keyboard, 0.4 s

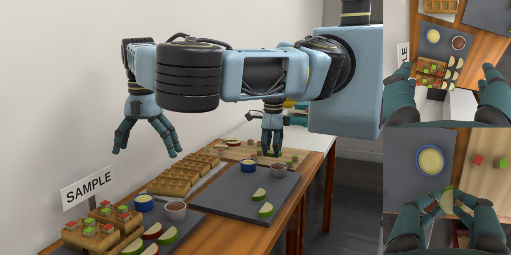R 248 402 1083, -1 100 0, 39 0 92, 18, tips 19 -17 131, 19 17 131, -19 18 131, -19 -18 131. L -116 270 773, 0 100 0, 96 0 -29, 112, tips 19 71 128, 19 -71 128, -19 -71 128, -19 71 128. Base. Camera 1331, -1 28 96, 100 4 0

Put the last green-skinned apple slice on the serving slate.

R> r3 s53 q29 x15
